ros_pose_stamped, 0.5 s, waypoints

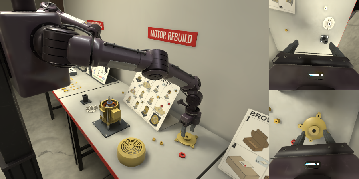R 587 -426 52, 0 0 -100, 98 -18 0, 64. L 476 241 241, 0 0 -100, -99 11 0, 110. Base. Camera -110 -711 635, 64 64 -43, 71 -70 2
right_pose: {position: {x: 0.5874, y: -0.4258, z: 0.0524}, orientation: {x: 0.767, y: 0.641, z: 0.001, w: 0.000}}
right_gripper: {position: 0.0644}
left_pose: {position: {x: 0.4765, y: 0.2409, z: 0.2409}, orientation: {x: 0.668, y: -0.744, z: -0.001, w: 0.001}}
left_gripper: {position: 0.1100}
base: {forward: 0.0000, left: 0.0000, turn_left: 0.000}

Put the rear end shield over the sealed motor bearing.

right_pose: {position: {x: 0.5863, y: -0.4281, z: 0.0256}, orientation: {x: 0.768, y: 0.640, z: 0.003, w: -0.002}}
left_pose: {position: {x: 0.4767, y: 0.2408, z: 0.2408}, orientation: {x: 0.673, y: -0.740, z: -0.002, w: -0.003}}
base: {forward: 0.0006, left: 0.0000, turn_left: 0.000}
